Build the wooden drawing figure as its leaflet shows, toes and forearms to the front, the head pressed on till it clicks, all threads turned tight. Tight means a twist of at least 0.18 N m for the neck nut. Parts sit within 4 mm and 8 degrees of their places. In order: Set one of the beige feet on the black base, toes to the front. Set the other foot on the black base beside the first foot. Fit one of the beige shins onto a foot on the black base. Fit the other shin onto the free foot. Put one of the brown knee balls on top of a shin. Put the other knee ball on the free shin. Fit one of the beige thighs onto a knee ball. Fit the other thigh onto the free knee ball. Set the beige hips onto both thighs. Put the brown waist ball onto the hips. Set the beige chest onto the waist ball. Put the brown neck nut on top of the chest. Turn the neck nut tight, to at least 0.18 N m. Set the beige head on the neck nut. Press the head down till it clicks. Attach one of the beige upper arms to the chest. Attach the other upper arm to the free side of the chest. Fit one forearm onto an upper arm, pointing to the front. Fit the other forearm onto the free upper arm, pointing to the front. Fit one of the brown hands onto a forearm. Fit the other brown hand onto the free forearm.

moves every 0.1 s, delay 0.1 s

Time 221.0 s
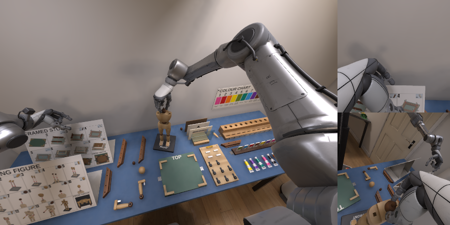C542 R493615384501600500421500439013t515530635i516570636m507547580r489543571e560525344 L374614357551582527549498413035t513484634i517414636m507453580r489457571e347568232 E487542

Rt501513496i502487496m500500496r500500497
R501499499500507500500t501515496i502485496
R502499499500519500500t501516496i502485495m500500497r500500497e515497498
R502499499500532500500t501516496m500500497r500500497
R502499499501543500500t501516496m500500497r500500497
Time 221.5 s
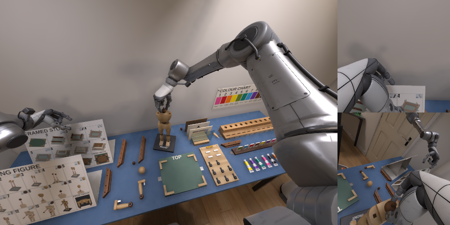C542 R493615384501600500414501449011t515531634i516568635m507547576r489543568e564524343 L374615357551581527549498413035t513484634i517414636m507453580r489457571e347568232 E487542

R502499498501550501500t501516496i502486496m500500497r500500497
R501499498500553501500t501516496m500500497r500501497
R501499498500553501500t501516496m500500497r500501497
R501499499501552500500t501516496m500500497r500501497
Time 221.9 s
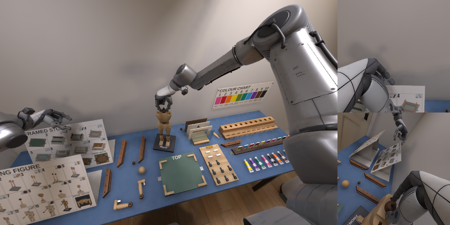C542 R493615384501600499402501521011t515530634i516568635m507548572r489544563e574512338 L374614357551582527549498413035t513484634i517414636m507453580r489457571e346568232 E487542

R501499499501552500500t501516496m500500497r500501498
R500499500501553500500t501516496m500501497e475481496
R501499499501549500500t501516496r500502499e481494501
R503500498501541499500t501516496e489507505
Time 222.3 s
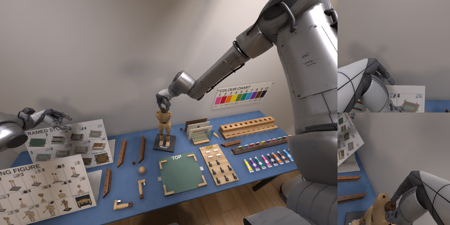C542 R493615384499600499441500581011t515531634i516568636m507548568r489545561e568505336 L374614357551581527549498413035t513484634i517414636m507453580r489457571e347568233 E487542

R503500498501528499500t501516495e494511506
R503500499500514499500t501516495
Rt501516495
Rt501515496
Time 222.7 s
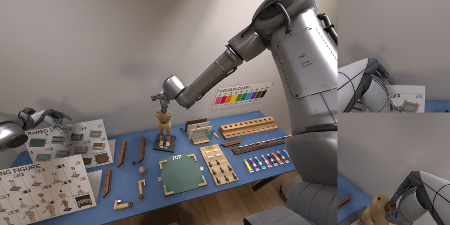C542 R493615384499600499471501596011t515531634i516568636m507549568r489547560e567507337 L374614357551582527549498413035t513484634i517414636m507453580r489457571e347568232 E487542

Rt501515496
R501499498501499500500t500508498i501493498
R501499499500498500500t500501500i500500501e504508503
R501499499500492500500t500499500i500501500e513512503
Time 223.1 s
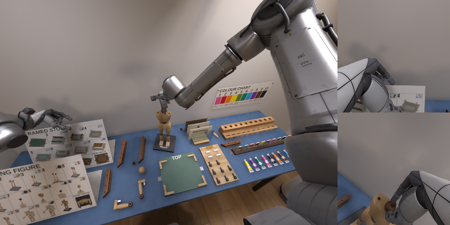C542 R493615384500600500471500596012t515531634i516568636m507549568r489547560e567507337 L374614357551581527549498413035t513484634i517414636m507453580r489457571e347568232 E487542

R501499499500481500500e522514502
R502498499500469500500t500499500i500500499
R502497500500458500500i500501500
R502498499500451501500t499496500i500505500m500500501
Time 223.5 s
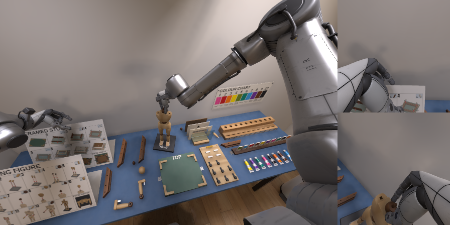C542 R493615384501600499448501586015t515528634i516571636m507549567r489547560e574511337 L374614357551582527549498413035t513484634i517414636m507453580r489457571e347568232 E487542

R501498499500448501500t499493500i500508500m500500502r500498505
R501498499500447501500i500507500m500499506r500497507e468490502
R500497499500447501500t500497500m499500506r500497507e469505508
R501499498499448500500m499500506r500499506e481526514
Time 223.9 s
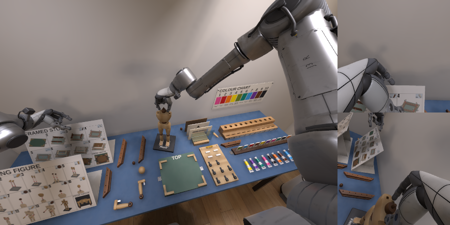C542 R493614384500600501403500523025t514522634i516578636m507548572r489544566e568508338 L374614357551582527549498413035t513484634i517414636m507453580r489457571e347568233 E487542

R503501498499447499500m500500506e488544518
R506503499499452499500m500500502r500500503e488550518
R505503499499459499500m500500502e485548515
R503501499499472499500m500500502e485537511
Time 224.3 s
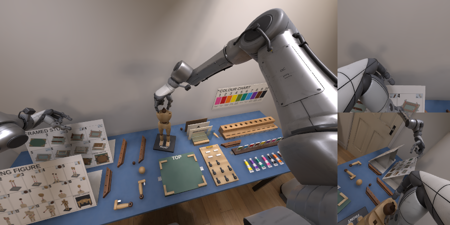C542 R493615384500600501408500461025t514522634i516579636m507548577r489543571e566520342 L374615357551582527549498413035t513484634i517414636m507453580r489457571e347568232 E487542

R501500498499487499500
hold
R502499498m500499501
hold
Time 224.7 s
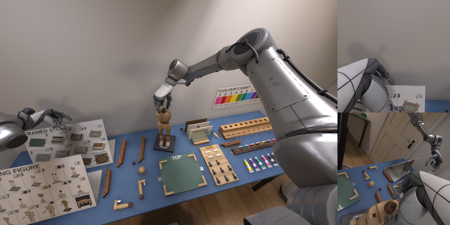C542 R493615384501600500420501439025t514522634i516579636m507548579r489543571e564528344 L374614357551581527549498413035t513484634i517414636m507453580r489457571e347568232 E487542

hold
hold
R502500499
R502500499
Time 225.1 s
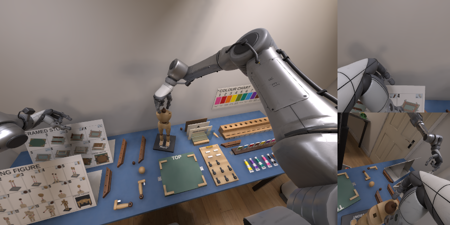C542 R493615384501600500420501440025t514522634i516579636m507547580r489543571e563528344 L374614357551582527549498413035t513484634i517414636m507453580r489457571e347568232 E487542

hold
hold
Rt501503500i500497500
Rt501506500i500493500
Rt501509500i500490500
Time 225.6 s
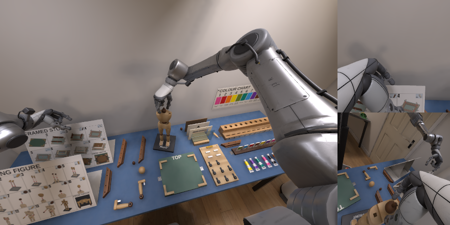C542 R493615384501600500420501440021t514525634i516576636m507547580r489543571e563529344 L374614357551582527549498413035t513484634i517414636m507453580r489457571e347568232 E487542

Rt502511500i500493500
Rt501505500i500493500
Rt500501499i500495499
Rt500505498i501489497m500500499r500500498
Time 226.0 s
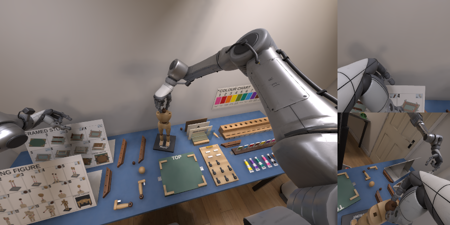C542 R493615384501600500420501440012t515530635i516570636m507547580r489543571e563528344 L374614357551582527549498413035t513484634i517414636m507453580r489457571e347568232 E487542

Rt501512496i502486495m500500496r500500497
R501499499500502500500t501516495i502486495r500500497
R502499499500512500500t501516496i502486496m500500496r500500497e512505500
R502499499500525500500t501516496m500500497r500500497
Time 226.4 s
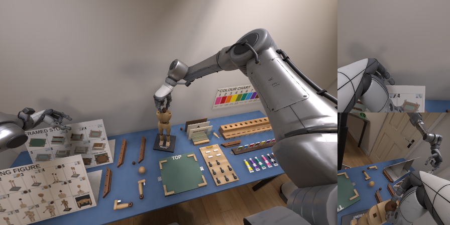C542 R493616384501600500417501445010t515531634i516568635m507547576r489543568e566529344 L374615357551581527549498413035t513484634i517414636m507453580r489457571e347568232 E487542

R502498499500538501500t501515496m500500497r500500497
R502498499501546501500t501515496m500500497r500500497
R502498499501550500500t501515496m500500497r500501497
R501499498500550500500t501514496m500500497r500501497
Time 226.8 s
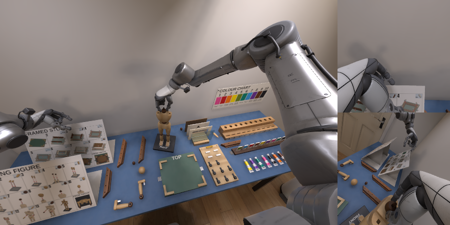C542 R493616384501600499400501501010t515531634i516568636m507547572r489544564e576521340 L374615357551582527549498413035t513484634i517414636m507453580r489457571e347568232 E487542

R500499498500550501500t501515496m500500497
R500498499501550501500t501515496m500501497r500501498
R500499499501551500500t501515496
R501498499501550500500t501515496m500501499r500501499e453465491
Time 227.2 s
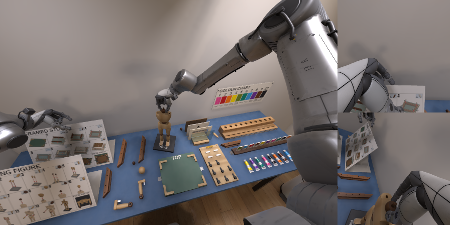C542 R492616384499600498424501565011t515531634i516568636m507548568r489545561e569506336 L374615357551582527549498413035t513484634i517414636m507453580r489457571e347568232 E487542

R502498499501544499500t501514496r499502499e458477493
R504500499501535499500t501515496
R504500499501521498500t501515496e479495498
Rt501515496e489499500
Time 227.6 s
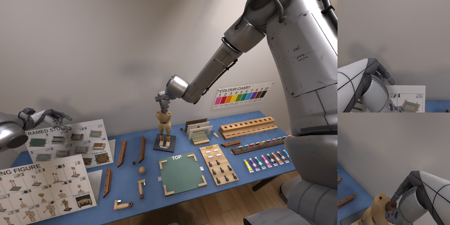C542 R493616384499600499462500593011t515531634i516568636m507548568r489547560e560500334 L374615357551581527549498413035t513484634i517414636m507453580r489457571e347568233 E487542

Rt501515496
Rt501515496
Rt501514496
Rt501514496
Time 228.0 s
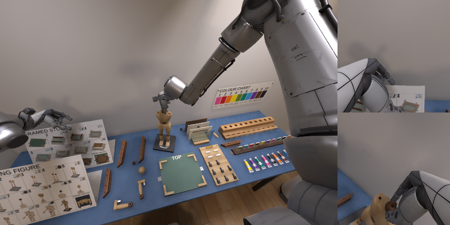C542 R493616384500600499465501594011t515531634i516568636m507548568r488547560e557499334 L374615357551582527549498413035t513484634i517414636m507453580r489457571e347569232 E487542

R500498499t501515496
Rt501515496
R501498499t501515496i503485495
Rt501514496
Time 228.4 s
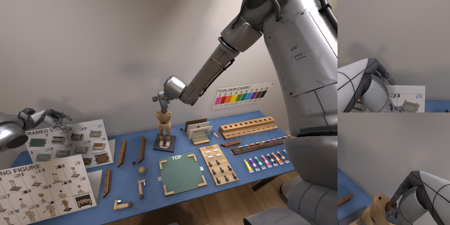C542 R493616384500600500465501594011t515531634i516568636m507548568r488547560e557499334 L374615357551582527549498413035t513484634i517414636m507453580r489457571e347568232 E487542

Rt500514496
Rt501515496
Rt501515496
R501498499500499501500t500508498i500493498
R501498499500498501500t500499500i500499500
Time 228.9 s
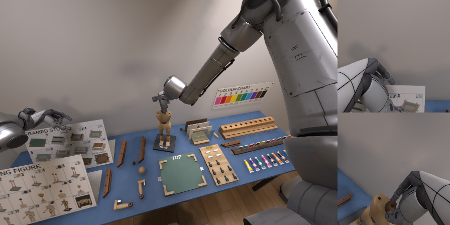C542 R493616384500600500465501594011t515531634i517568636m507548568r488547560e557499334 L374615357551582527549498413035t513484634i517414636m507453580r489457571e347568232 E487542

R502498499500492500500i500501500e513507503
R502498498500482500500e526515506
R502498498500469500500t500500499i500501500e538523507
R502498499500457500500t500499500i500501500
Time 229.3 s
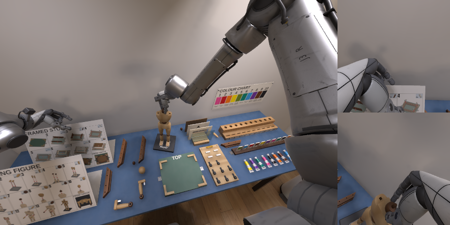C542 R493615384500600500454501589014t515529634i517570636m507548568r488547560e563502335 L374615357551581527549498413035t513484634i517414636m507453580r489457571e347568233 E487542

R502498500500450501500t499495500i500505500m500500501
R501498500499447501500t499492500i500509499m500499506r500498505
R501499499499447501500r500499505
R501499498499447500500t499497500i499505500m499500507r500499506e495531513
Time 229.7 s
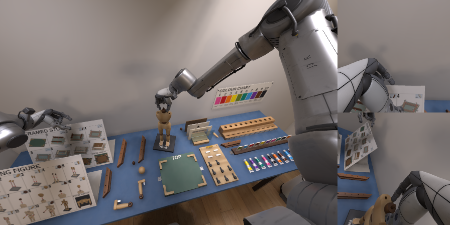C542 R492614384501600500406501534022t514523634i517576635m507547572r489546563e572510338 L374614357551582527549498413035t513484634i517414636m507453580r489457571e346568232 E487542

R501500498499448500500m499500506r501499506e495544516
R504502499499448499500m500500505e486549517
R505503499499452500500t500501500r500498504e477545515
R503502499499460500500i500499500m500500502r500499502e472535511
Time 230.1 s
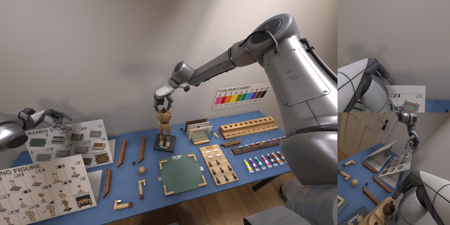C542 R493615384501600501407501462026t514522634i516580636m507547579r489544570e569526343 L374615357551582527549498413035t513484634i517414636m507453580r489457571e347568232 E487542

R501501498499472500500
R500500497499486499500
R501500497
hold
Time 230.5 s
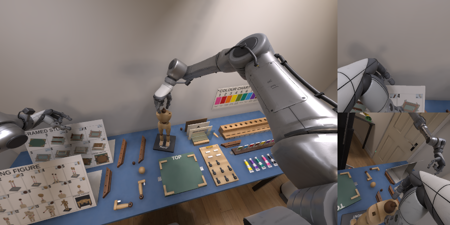C542 R493615384500600500425500434025t514522634i516579636m507547580r489543571e563531345 L374615357551582527549498413035t513484634i517414636m507453580r489457571e347568232 E487542

hold
hold
hold
R502500500
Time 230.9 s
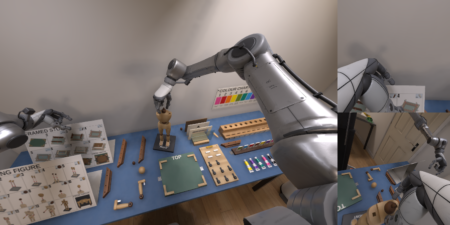C542 R493615384501600500425501434025t514522634i516579636m507547580r489543571e562531345 L374614357551582527549498413035t513484634i517414636m507453580r489457571e347568232 E487542

hold
hold
hold
Rt500503500i500496500
Rt501506500i500492500
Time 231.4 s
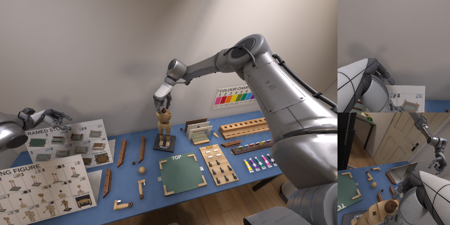C542 R493615384501600500425501434024t514523634i516579636m507547580r489543571e563532345 L374615357551582527549498413035t513484634i517414636m507453580r489457571e347568232 E487542

Rt501509500i500490500
Rt502510500i500492500
Rt501508501i500494500
Rt500500499i500496499
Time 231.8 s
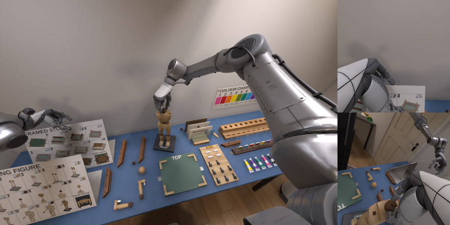C542 R493615384501600500425501434012t515531634i516571636m507547580r489543571e563532345 L374615357551582527549498413035t513484634i517414636m507453580r489457571e347568232 E487542

Rt500504498i501491497m500500499r500500499
Rt500510496i502486495m500500496r500500497
R502499499500507500500t501514496i502486496
R502499498500519500500t501515496m500500497r500500497
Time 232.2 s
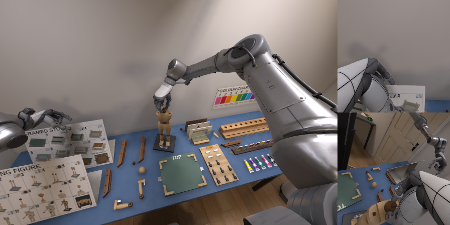C542 R493616384501600500423501437011t515530634i517567635m507547577r489544569e564531345 L374615357551581527549498413035t513484634i517414636m507453580r489457571e347568232 E487542

R502499498501532501500t501514496m500500497r500500497
R502499498501542501500t501514496m500500497r500500497
R502499498500548501500t501514496m500500497r500500497
R501498499500550501500t501514496m500500497r500501497
